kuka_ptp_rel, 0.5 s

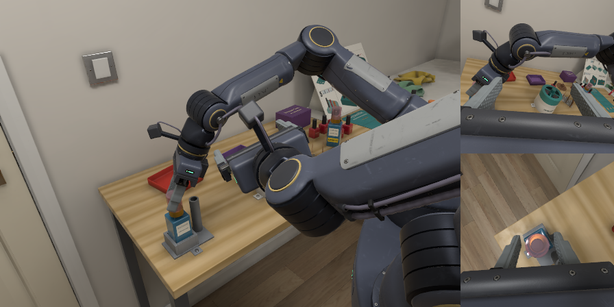R joints -10 59 41 76 115 -53 30, 575 114 143, 36 27 -89, 60 -80 0, 52. L joints 9 -15 -4 139 84 51 68, 368 122 323, 63 -76 -16, -70 -65 30, 110. Torso joints 502. Base. Camera 162 572 564, 43 -77 -47, -89 -45 -7

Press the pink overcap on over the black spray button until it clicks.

R: PTP_REL {A1 1.19, A2 -8.34, A3 4.31, A4 2.81, A5 4.98, A6 -5.93, A7 -1.68}
